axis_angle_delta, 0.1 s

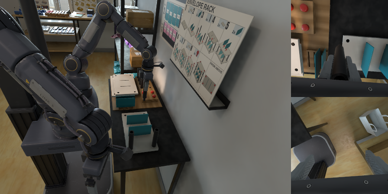R 209 -451 241, 0 0 -100, -33 -95 0, 110. L 463 82 217, 0 0 -100, 1 -100 0, 24. Base. Camera 250 -751 772, 21 78 -59, 98 -19 9

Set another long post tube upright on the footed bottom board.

right position: 0.0 0.0 0.0
left position: -0.8 -3.1 -1.9; rotation: -0.91 -0.24 -0.34 0.2; gripper: 0.0
base: 0.0 0.0 0.0
